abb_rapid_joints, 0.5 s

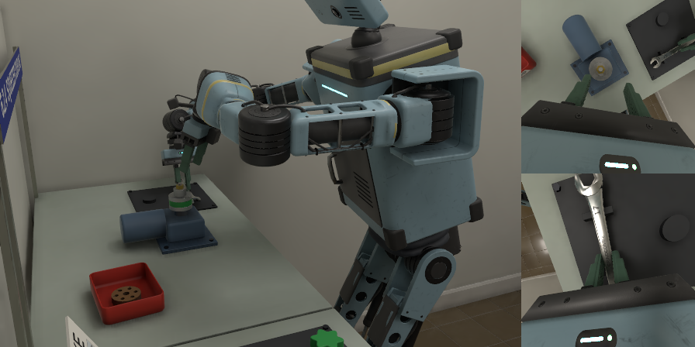R joints 69 60 -61 86 -89 81 -79, 474 -378 29, -5 31 -95, 99 16 0, 16. L joints 102 8 -81 95 -109 86 52, 474 -73 197, 28 -20 -94, -56 -83 0, 60. Torso joints 483. Base. Camera 575 1161 570, -21 -93 -31, -98 22 0
T_ROB_R: MoveAbsJ [68.7,60.4,-61.0,86.1,-89.1,81.1,-79.4], vmax, fine, tool0;
T_ROB_R: g_MoveTo 16.5;
T_ROB_L: MoveAbsJ [101.8,7.9,-80.9,94.9,-109.0,86.3,51.8], vmax, fine, tool0;
T_ROB_L: g_MoveTo 59.5;
Set_torso [482.8];
Set_base [0.0,0.0,0.0];

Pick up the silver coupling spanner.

T_ROB_R: MoveAbsJ [77.5,57.1,-58.9,86.7,-87.8,91.5,-76.4], vmax, fine, tool0;
T_ROB_R: g_MoveTo 0.3;
Set_base [-0.2,0.0,0.0];
